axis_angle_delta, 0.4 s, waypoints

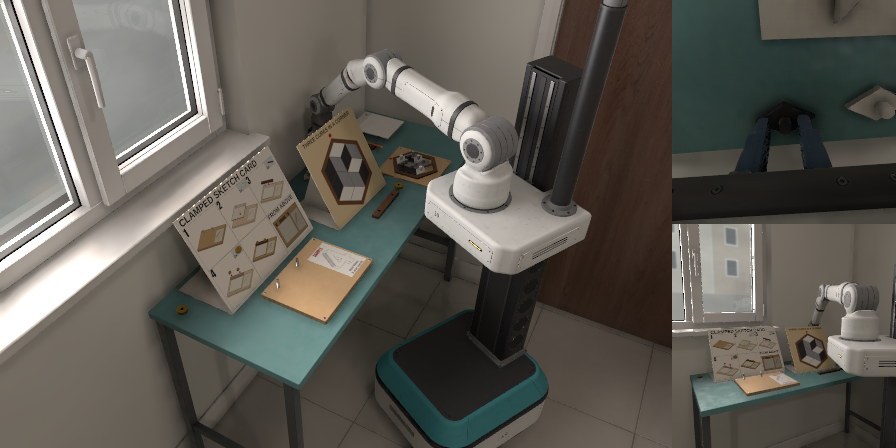R 146 -702 29, 4 -6 -100, 88 47 1, 26. Base. Camera 1081 919 1231, -41 -66 -63, -85 53 -1

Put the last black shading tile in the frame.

position: 0.0 0.0 -0.4; rotation: -0.98 -0.09 -0.17 0.1; gripper: 0.0
base: 0.0 0.0 0.0
